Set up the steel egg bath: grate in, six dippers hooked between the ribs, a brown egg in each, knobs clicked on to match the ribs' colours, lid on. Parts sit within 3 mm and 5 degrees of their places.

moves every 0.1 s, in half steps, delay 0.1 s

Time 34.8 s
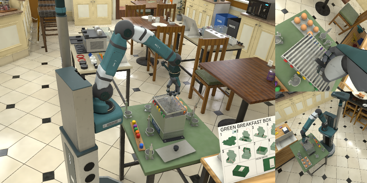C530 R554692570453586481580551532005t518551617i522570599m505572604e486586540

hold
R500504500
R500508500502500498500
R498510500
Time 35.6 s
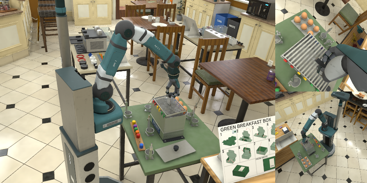C530 R553694570454587481580550533005t518551617i522570599m505572604e486586540

R498508500500500500500
R500514500
R500514500
R500508500
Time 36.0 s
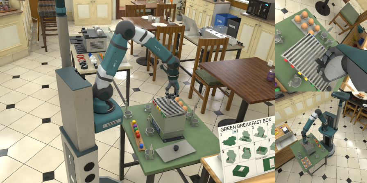C530 R553697570454587481580550533005t518551617i522570599m505572604e487586541

hold
R500500500
hold
R500502500
R502514500498500504500
R506528502496500508500
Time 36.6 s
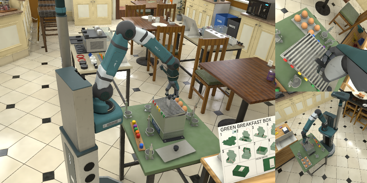C530 R553698570454587481580550533005t518551617i522570599m505572604e488586541

R510536502496500510500
R510540502496500510500
R510540502496502510500
R508544500496502508500
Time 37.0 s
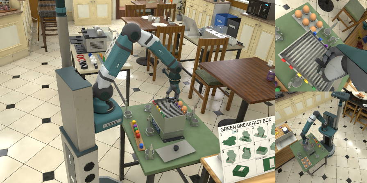C530 R554704570448583479577556531005t518551617i522570598m505572604e496590544

R506552500498500506500
R502556500
R500554500
R498548500
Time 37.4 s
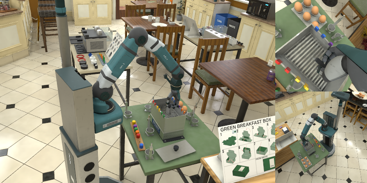C530 R555715570444580477574560530005t518551617i522570598m505572604e504596547

R500540500
R500528500
R500514500
hold
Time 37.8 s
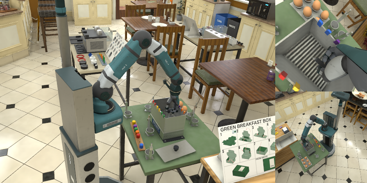C530 R555724570444580477574560530005t518551617i522570598m505572604e509599549

hold
Rt498489505i500499500m500504498
Rt498484506m501504498
Rt498482506m501504498
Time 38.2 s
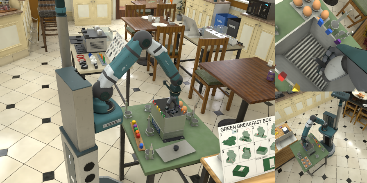C530 R555724570444580478574560530006t518550617i522570598m505573603e509600549

R500502498t499488503i500501500m501507503
R500502500t499493501m500507503
Rt499499501m499507502
Rm498507502
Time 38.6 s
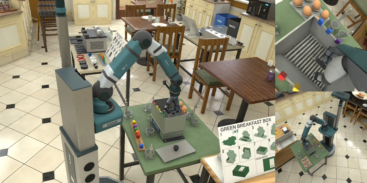C530 R555725570444580478574560530027t516533623i522570598m506579604e509600549

Ri500499500m497507502
Rt500501500m497507502
Rt500501500m497507502
Rm499507502
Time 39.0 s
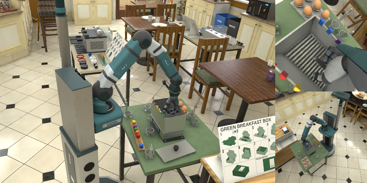C530 R555725570444580477574560530028t515533624i522570598m504582607e509600549

Rm500508502
R506496500m502517502
R506484500m504517501
R508468502m506518501
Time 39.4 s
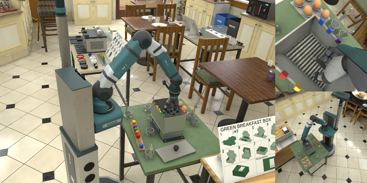C530 R554724570444579477574561530031t516534624i522570598m504590612e509600549

R510446504m505518499
R512424506m502518498
R512402506m497519497
R518390506m491519497
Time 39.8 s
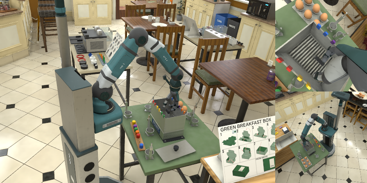C530 R554713570443579477573561529037t516534624i522570598m510602615e504596547

R532404507500506500500m491509500
R552428511500510500500m497496506
R580474518500516500500m502493507
R599512522500518500500m503493507
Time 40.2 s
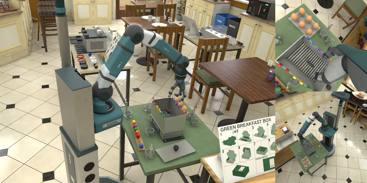C530 R563695572444580480576560526043t515534624i522570598m502614616e498592544

R609532523500520500500m502497505
R609536523500520500500m501501503
R605538524500520500500m500503502
R601544522500520500500m500505501
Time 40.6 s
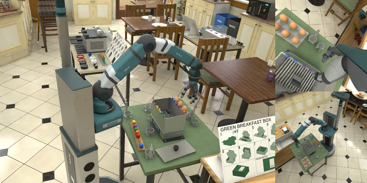C530 R582700577441580488578561516041t515534624i522570598m504611622e515604549

R578566516500514498500m500505501
R548584511500508498500m500506500
R520578506500504498500
R506560502
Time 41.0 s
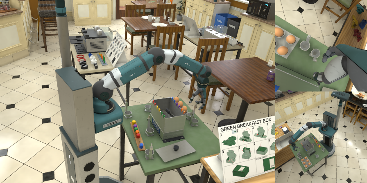C530 R599715581439579494579561508045t515534624i522570598m504619623e528622552

R500534500
Rt500500501
hold
hold
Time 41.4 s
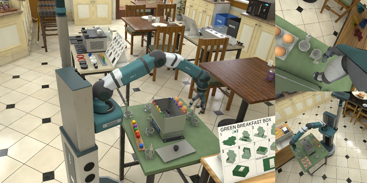C530 R599721581440580494579561508046t515534624i522570598m504620623e530626553

R500516500
R500532500
R500546500t500499500
R500548500
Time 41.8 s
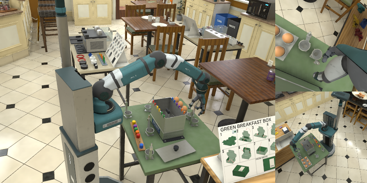C530 R599724581440580494579560508046t515534625i522570598m504620623e531628553

R500544500
R500540500
R498532500
R496522500t500501500
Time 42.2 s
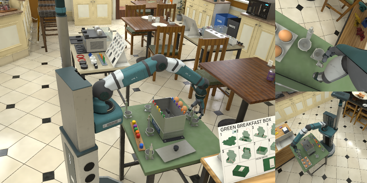C530 R599733581440580494579561508047t515533625i522570598m504620623e533633554

R496510500
R498504500
hold
Rt500499500
Rt500507499
